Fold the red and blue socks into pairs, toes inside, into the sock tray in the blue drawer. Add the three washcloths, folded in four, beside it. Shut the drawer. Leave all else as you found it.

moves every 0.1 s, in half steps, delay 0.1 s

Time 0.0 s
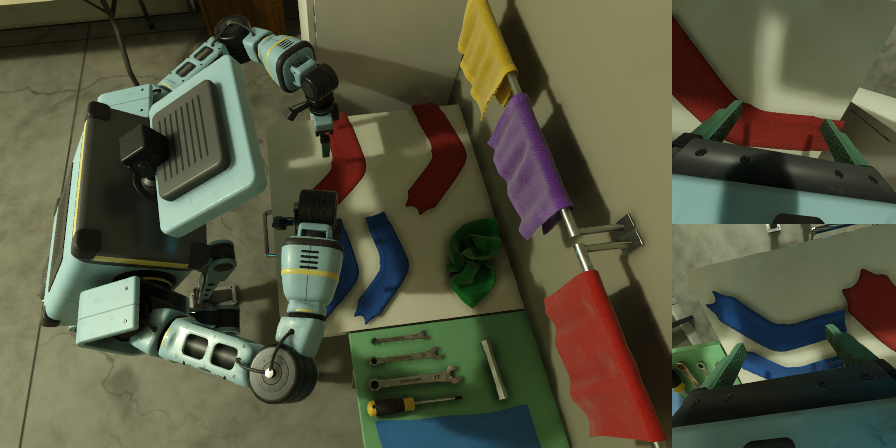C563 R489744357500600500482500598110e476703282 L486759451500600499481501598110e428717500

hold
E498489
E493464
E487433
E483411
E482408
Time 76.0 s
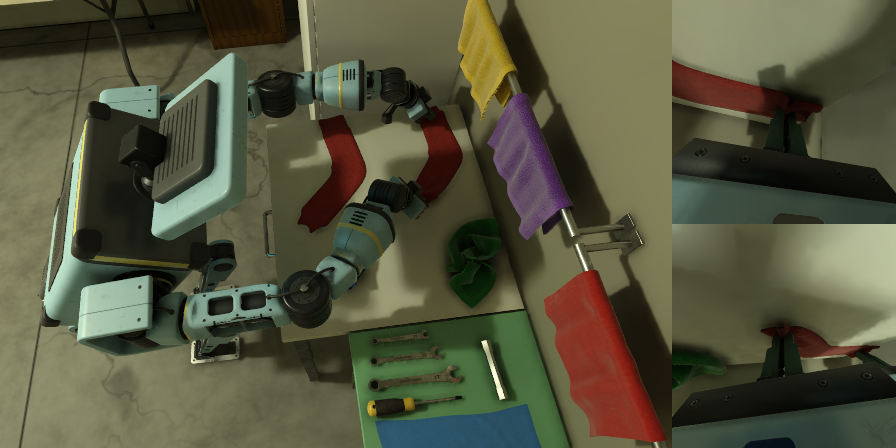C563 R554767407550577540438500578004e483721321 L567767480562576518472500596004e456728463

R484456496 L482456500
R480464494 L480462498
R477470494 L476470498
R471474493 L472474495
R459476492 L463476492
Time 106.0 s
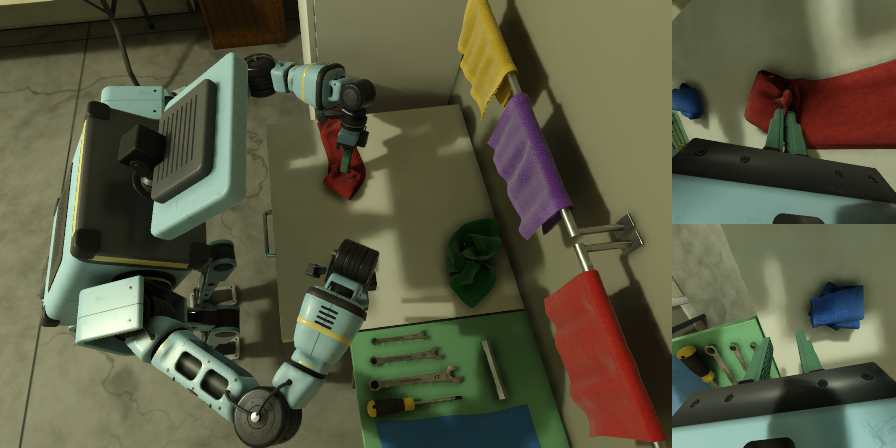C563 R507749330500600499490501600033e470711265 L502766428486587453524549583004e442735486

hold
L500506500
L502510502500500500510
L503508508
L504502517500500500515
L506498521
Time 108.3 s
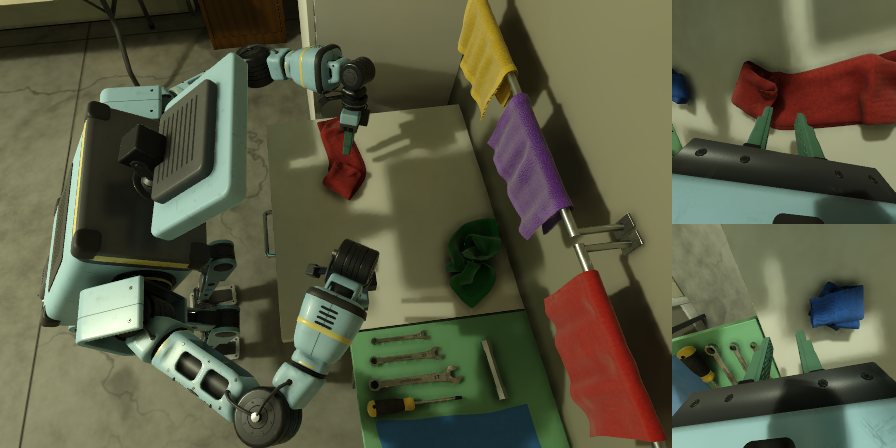C563 R507749330500600499490501600033e470711265 L504759442492591460516541590031e439729491

L477490546520478498500
L479492548520478498500
L479496546520478498500
L481500546520478500500
L481506548520478502500e478484518
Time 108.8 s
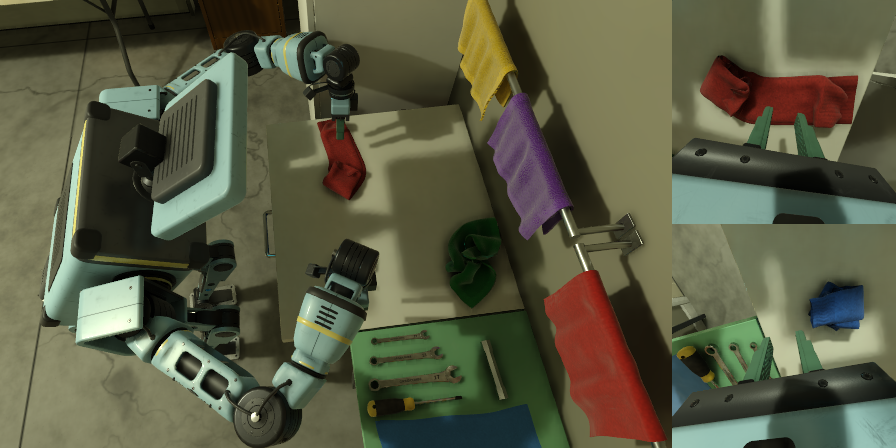C563 R507749330500600499490501600033e470711265 L499756453499597475499525597031e431726498

L481510548520478502500
L481514548518478502500
L483518549518480504500
L486516539516484504500
L490512525510488503500
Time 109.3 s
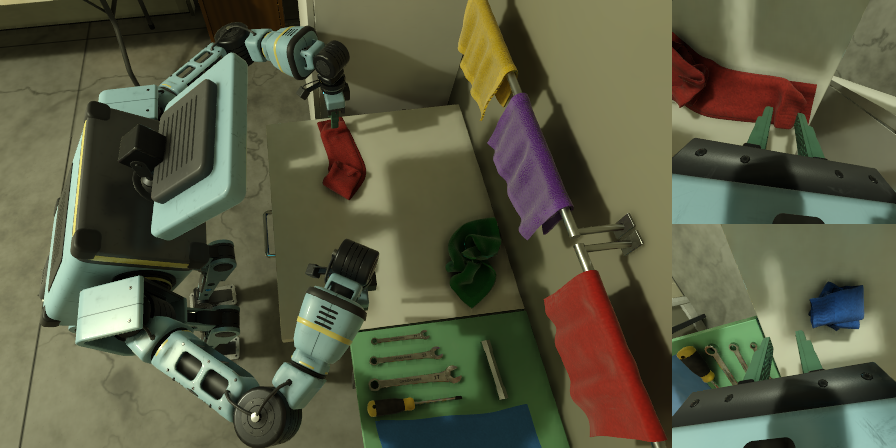C563 R507749330500600499490501600033e470711265 L493759467501600495477505597031e425724502

L495506514
L499502506502498500500
hold
L500500498
L500502498500500500506
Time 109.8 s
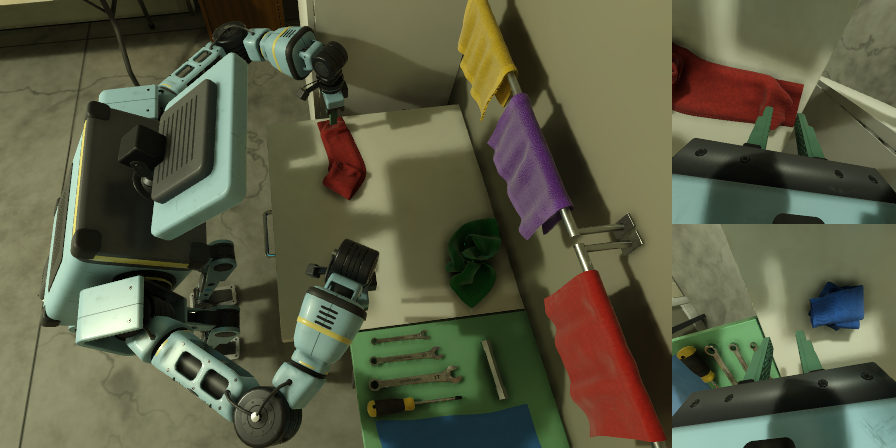C563 R507749330500600499490501600033e470711265 L492761471500600500471500596031e424724503

L500508498498500500500
L500516498496500500500
L500524496494500497500
L501530494492500497500
L501526494492500497500
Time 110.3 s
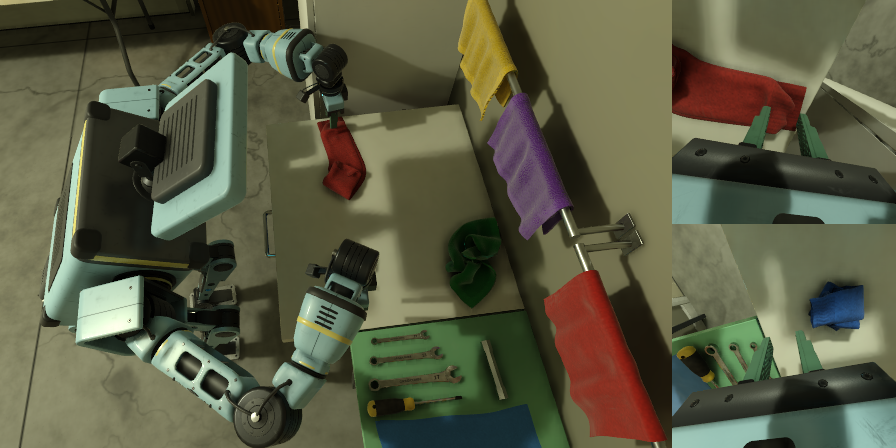C563 R507749330500600499490501600033e470711265 L492764470501600497471503596037e423726504

L500518496
L500508498
hold
hold
L500504500
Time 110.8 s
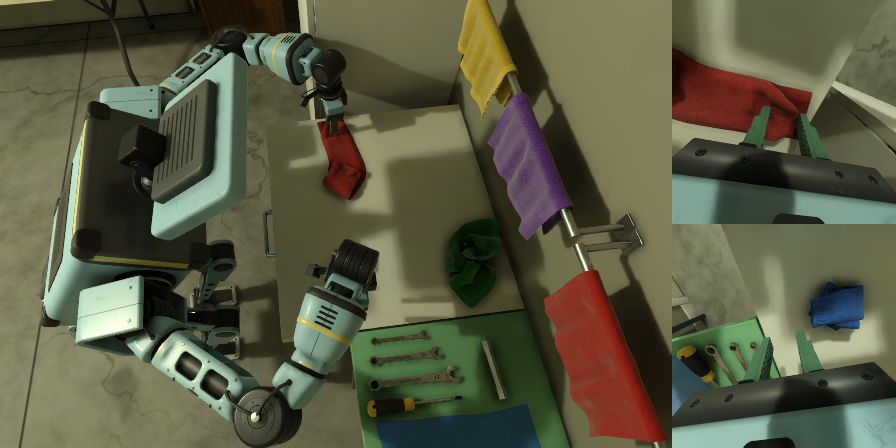C563 R507749330500600499490501600033e470711265 L492768469502600494471506596037e422728504

L500506500
L500508500
L500508500
L500508500
L500508500
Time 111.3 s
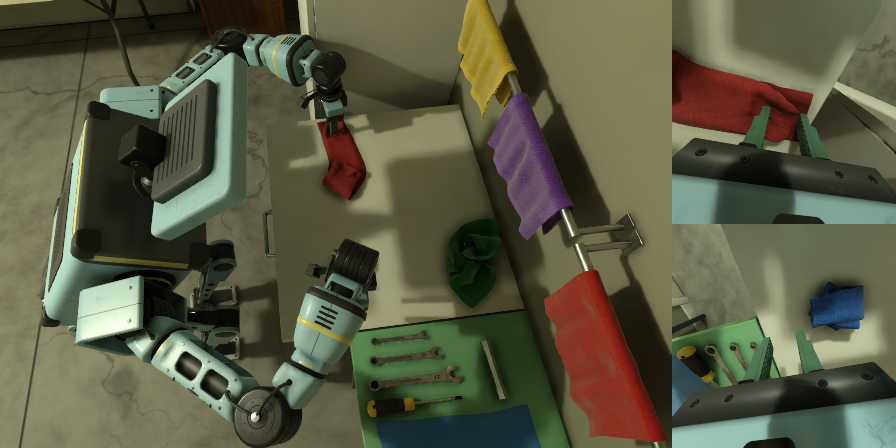C563 R507749330500600499490501600033e470711265 L492770469502600494471506596037e422729504

L500508500
L500508500
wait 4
L500508498498500502493
L500508496
L503508494500500500490
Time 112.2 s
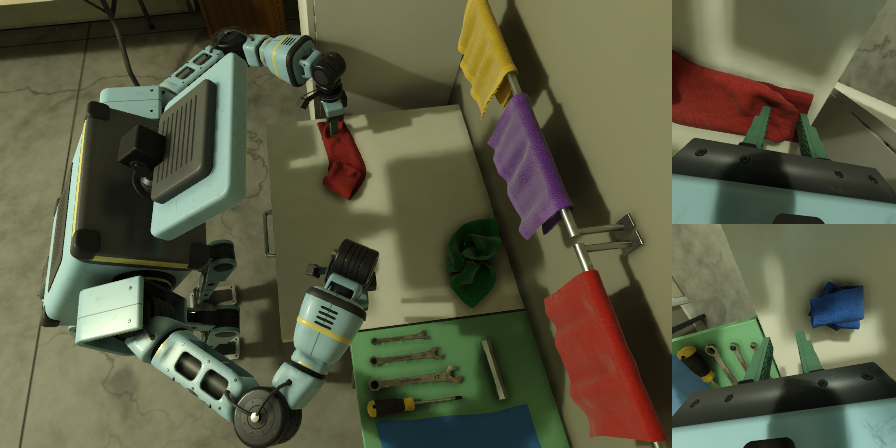C563 R507749330500600499490501600033e470711265 L492770469502600493471507596031e422729505

L503508494
L501508494500500500493
L501508492
L503508494500500502495
L503508492
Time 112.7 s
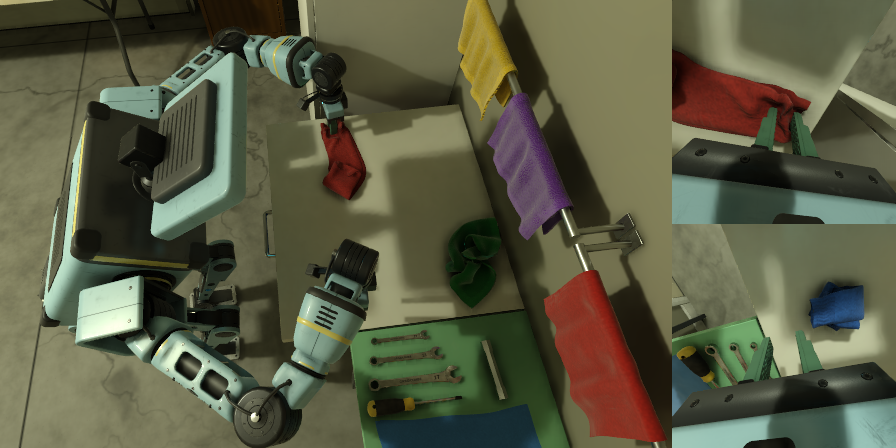C563 R507749330500600499490501600033e470711265 L493770467503600493471507596016e423729504

L501508494500500502494
L501508494
L501508494500500500494
L503508492500502500495
L503508492
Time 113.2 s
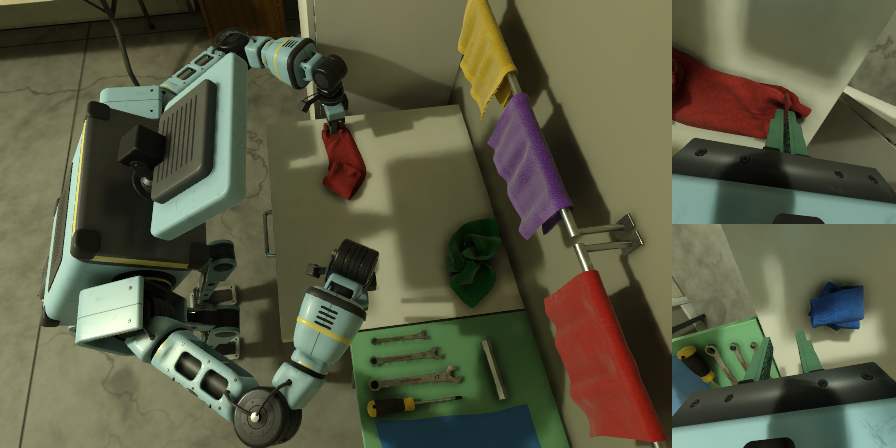C563 R507749330500600499490501600033e470711265 L493770466502600493471507596004e424729503

hold
hold
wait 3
L500496498502500500500
L500490496504500502500
L501482494504500502500
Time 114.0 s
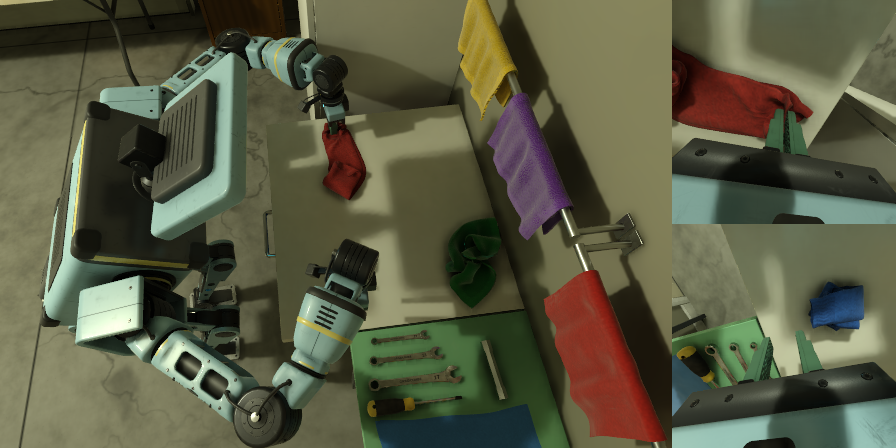C563 R507749330500600499490501600033e470711265 L493769465502600494472506596004e424729503

L501472492506502503500
L503464490506502503500
L503466486506502503500
L503468486508502503500
L504470484510504503500e517470486
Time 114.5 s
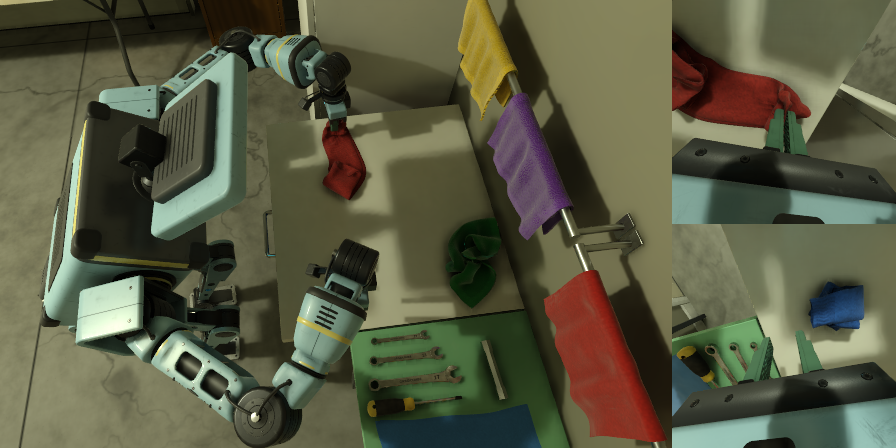C563 R507749330500600499490501600033e470711265 L494762463500600498473502596004e428726500

L506470482510504501500e515458485
L506470480508504501500e514456485
L506472477508504503500e518458480
L506474477508504503500e518458478
L504480480508502503500e514466481
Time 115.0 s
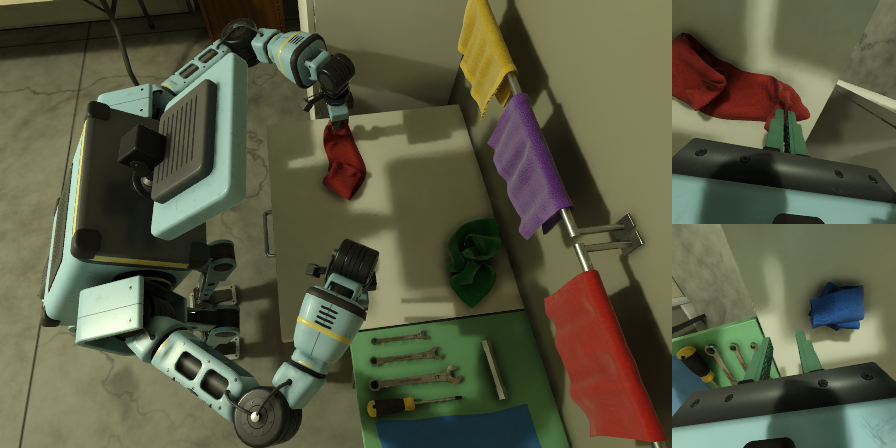C563 R507749330500600499490501600033e470711265 L495754458498600507477493597004e433716496

L503486486506502501500e509474487
L503494492
hold
hold
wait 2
L501496494502502500500
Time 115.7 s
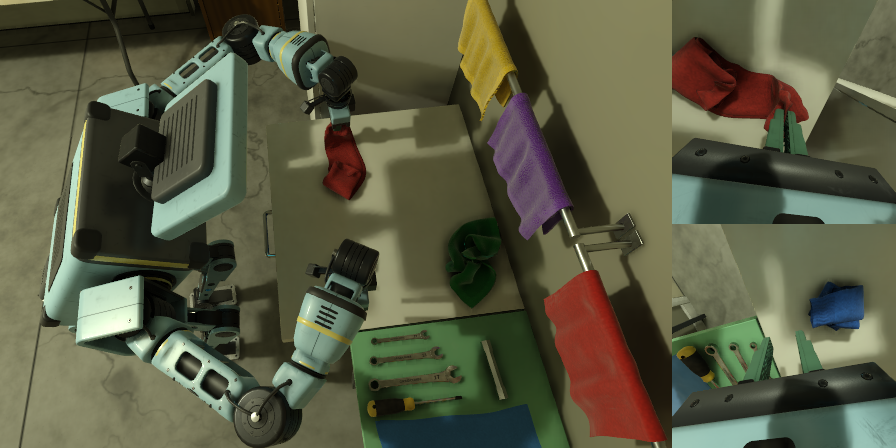C563 R507749330500600499490501600033e470711265 L496751454497599511478489597004e435710492

L503490486504502502500e510482485
L506484477508504503500e514468475
L507482471510504501500e519470470
L507486467510506501500e519472468
L507490467510506503500e517468466
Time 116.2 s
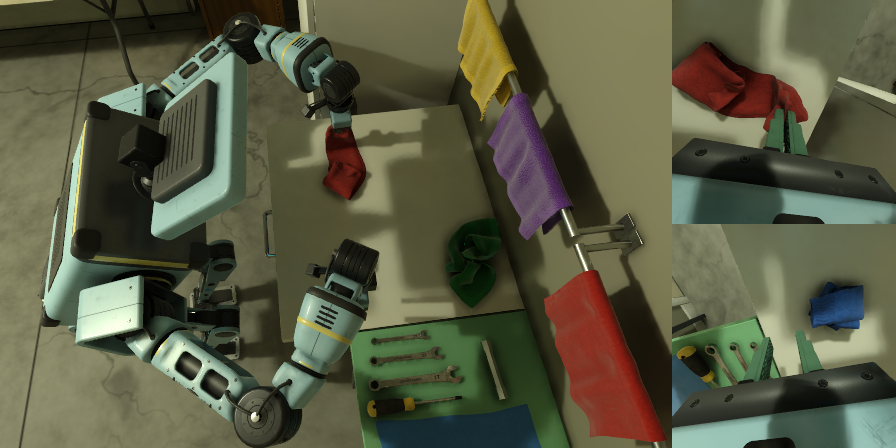C563 R507749330500600499490501600033e470711265 L497748450497599516481484597004e438705488

L507490467510506501500e520472464
L507494469510506501500e519482466
L507500469510506501500e521492466
L507504467510504501500
L505510466510504501500
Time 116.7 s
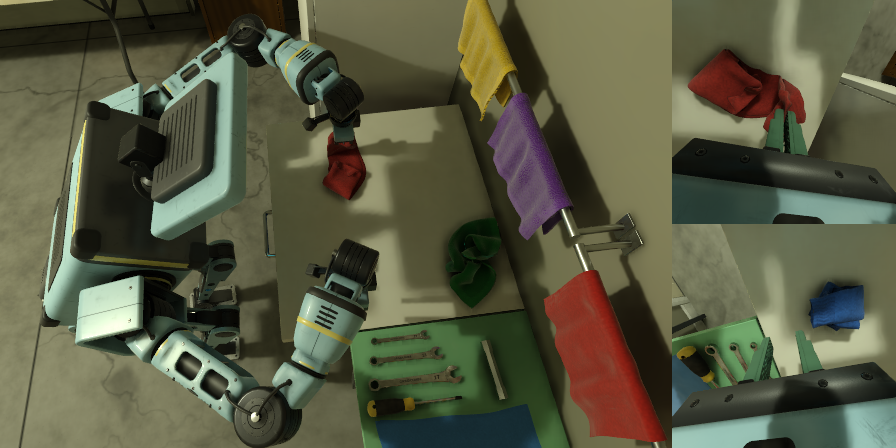C563 R507749330500600499490501600033e470711265 L499746442496597524486476596004e444700479

L505512466510506501500e518486462
L505516466510506501500e514480461
L503514466510506501500e516488461
L503516468510504501500e515498465
L505518472510504501500
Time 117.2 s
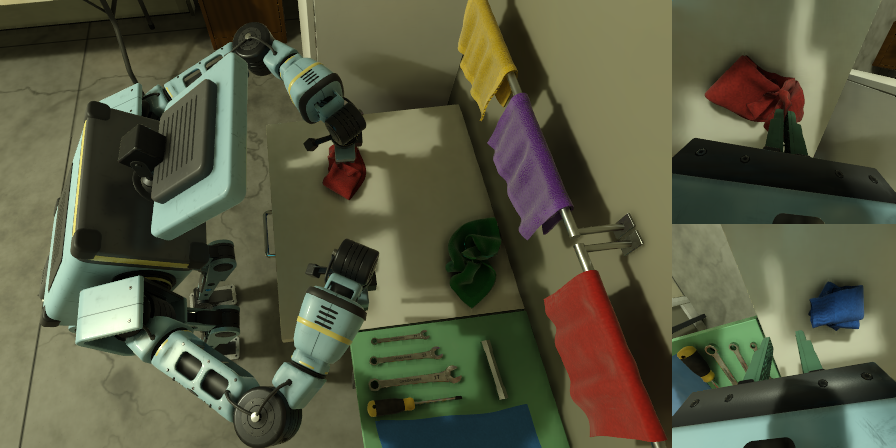C563 R507749330500600499490501600033e470711265 L500750432497594534492466594004e449697469

L505520474510504501500
L505522474508504501500
L503526474508504501500
L503528474508504501500
L502528476508504499500
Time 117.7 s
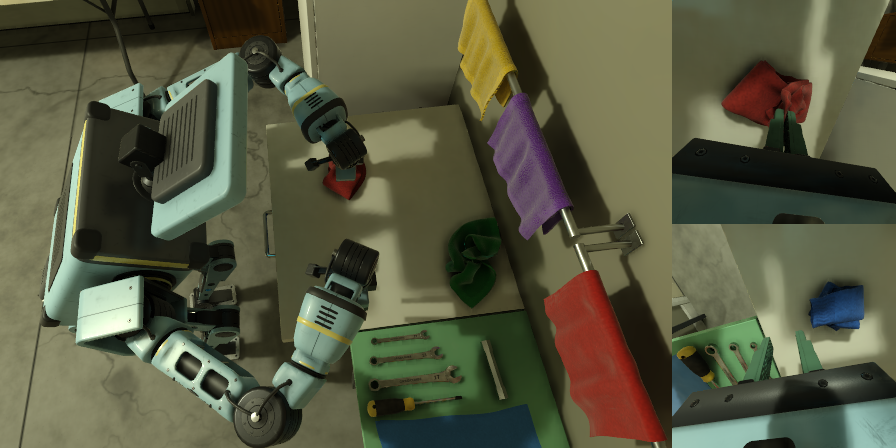C563 R507749330500600499490501600033e470711265 L501755425497591541495458591004e453699460

L502528478508504499500
L500526484
L501518490504502500500
L500508496
L500504498
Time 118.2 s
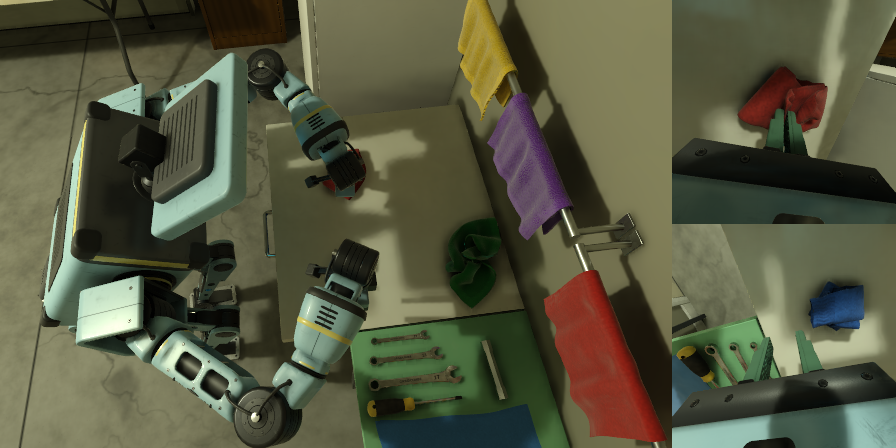C563 R507749330500600499490501600033e470711265 L502762420499588548497452588004e456703454

hold
L500500500
hold
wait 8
L500502496
L501504494500502500500
